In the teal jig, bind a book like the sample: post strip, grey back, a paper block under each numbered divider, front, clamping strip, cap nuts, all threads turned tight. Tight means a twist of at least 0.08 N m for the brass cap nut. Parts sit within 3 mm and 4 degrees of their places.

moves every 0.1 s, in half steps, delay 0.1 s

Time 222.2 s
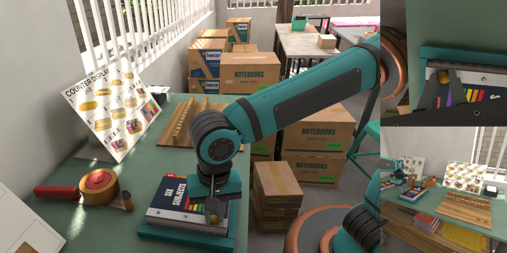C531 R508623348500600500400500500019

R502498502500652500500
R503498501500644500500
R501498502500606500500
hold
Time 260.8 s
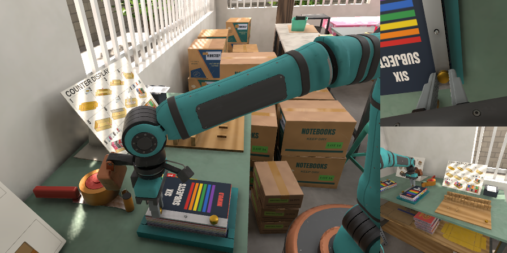C531 R474623356499600500475500403019

R502498499500650500500
R503498500500650500500
R503498500500650500500
R502498501500650500500
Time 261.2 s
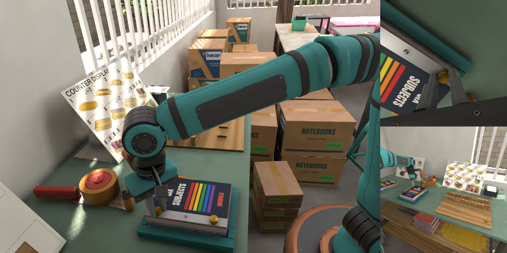C531 R474623356500600501413500451019

R502498501498652499500
R502498500498652500500
R502498500498652500500
R502498499500650500500
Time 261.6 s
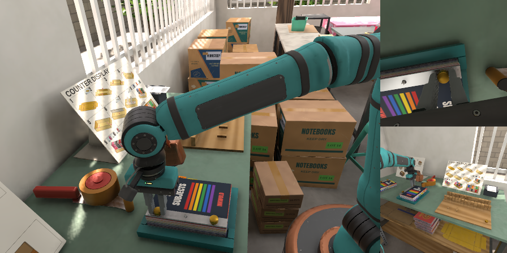C531 R474623356500600500404500529019

R502498499500642500500
R502498499500606500500
hold
hold
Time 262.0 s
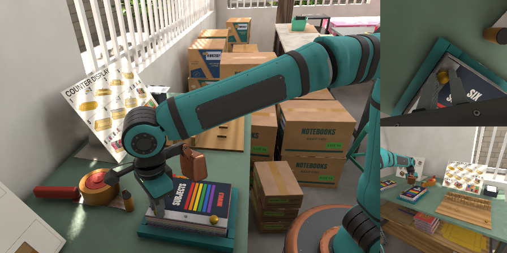C531 R474623356500600501451499587019

hold
hold
hold
R502498501500502500510
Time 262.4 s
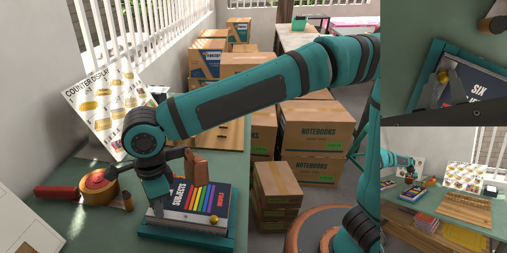C531 R474623356500600500461500592019

R502498501500502500509
hold
hold
R502496501499492502500
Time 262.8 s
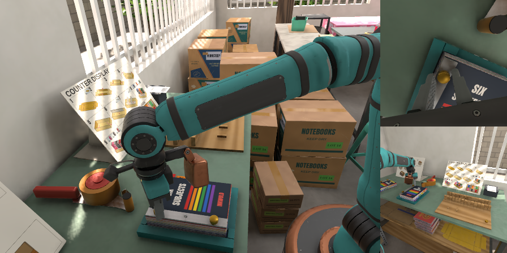C531 R474623356500600501461500592028

R502496501500454500500
R502496501500408500500
R502498501500372500500
R502498501500354500500
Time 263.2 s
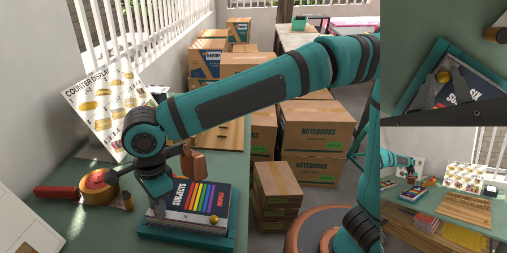C531 R474623356500600500438500579028

R503498500500348500500
R502498499500346500500
R502498499500344500500
R502498500500344500500
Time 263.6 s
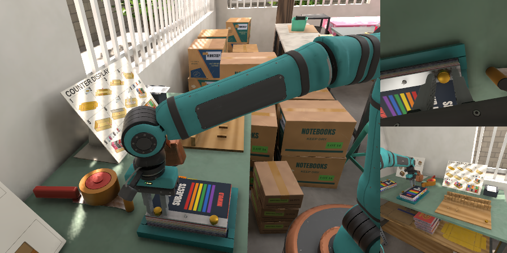C531 R474623356500600500400500510028

R502498500500344502500
R502496500502346502500
R502496501501346503500
R502496501502346501500
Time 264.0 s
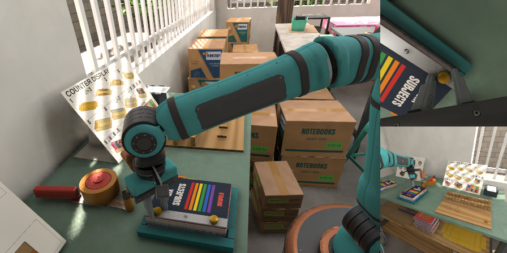C531 R474623356500600500426500433028

R501498501500346500500
R501498502500346500500
R502498499500344500500
R502498500500344500500
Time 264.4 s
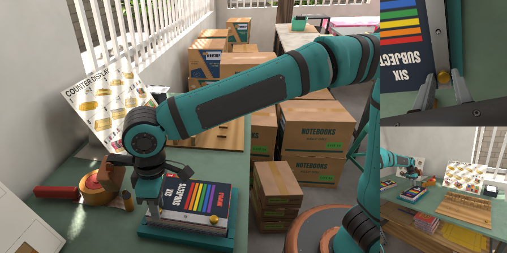C531 R474623356500600500499500400028

R502498500500344500500
R502498501500346500500
R502498501500346500500
R501498501500346500500
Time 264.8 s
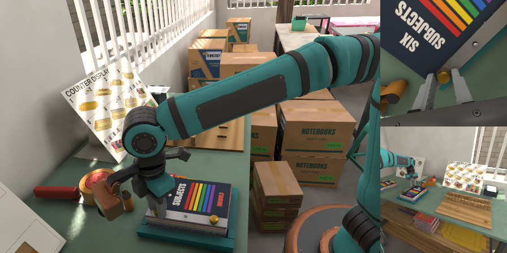C531 R474623356499600500574500432028

R503498500500344500500
R503498501500344500500
R502498500500344500500
R502496500500346500500
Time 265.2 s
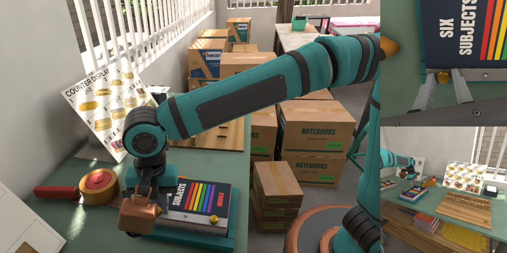C531 R474623356499600500600501509028

R500496500500346500500
R502498501500354500500
R502498501500392500500
R501498501501436499500
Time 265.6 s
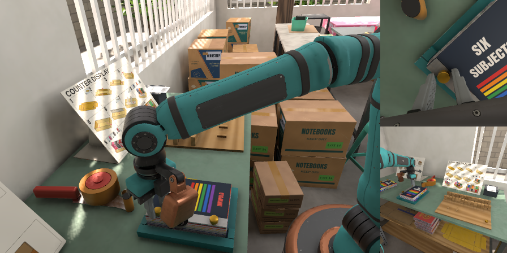C531 R474623356500600499562501578028

hold
hold
hold
R502498499501500502483
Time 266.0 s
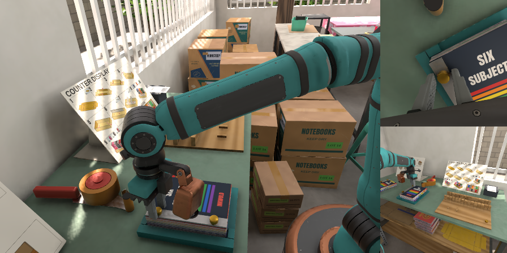C531 R474623356500600500546500589028

hold
hold
hold
R503498501498502501500
R503498501498516501500
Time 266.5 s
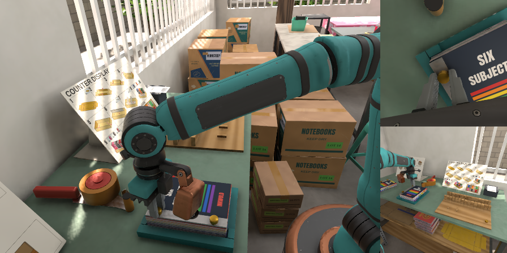C531 R474623356500600500546500589019

R503498501498536501500
R502498499500572500500
R502498499500604500500
R502498499500628500500
